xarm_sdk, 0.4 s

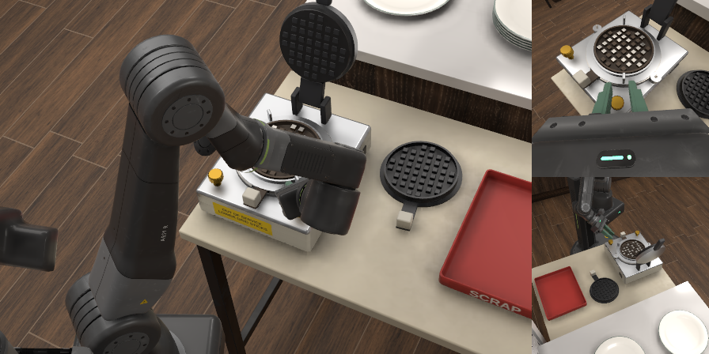R 373 -270 925, 71 27 -65, 41 -91 9, 26. Base. Camera -493 -367 2047, 61 11 -78, 6 -99 -9
arm.set_servo_cartesian([373.3, -270.4, 925.1, 172.5, -49.2, 30.3])
arm.set_gripper_position(200)
base.move(0.0, 0.0, 0.0)

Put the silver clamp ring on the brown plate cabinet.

arm.set_servo_cartesian([399.7, -269.4, 894.3, 180.5, -52.8, 19.9])
base.move(0.0, -0.1, 0.0)
